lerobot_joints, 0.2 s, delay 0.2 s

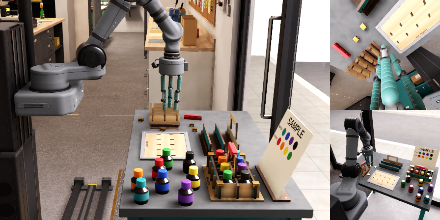R joints -23 9 24 118 -12 44 4, 510 138 112, -1 -1 -100, -1 -100 1, 35. Torso joints 807. Base. Camera 442 -1533 620, 3 95 -30, 100 -2 2
{"j1.pos": -23.0, "j2.pos": 8.7, "j3.pos": 24.4, "j4.pos": 118.4, "j5.pos": -12.0, "j6.pos": 44.2, "j7.pos": 4.1, "grip.pos": 28, "t1.pos": 807.2, "forward.pos": 0.0, "left.pos": 0.0, "turn_left.pos": 0.0}

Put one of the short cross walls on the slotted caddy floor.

{"j1.pos": -28.0, "j2.pos": 7.9, "j3.pos": 28.9, "j4.pos": 120.0, "j5.pos": -9.3, "j6.pos": 36.3, "j7.pos": 11.4, "grip.pos": 20, "t1.pos": 807.3, "forward.pos": 0.0, "left.pos": 0.1, "turn_left.pos": 0.0}
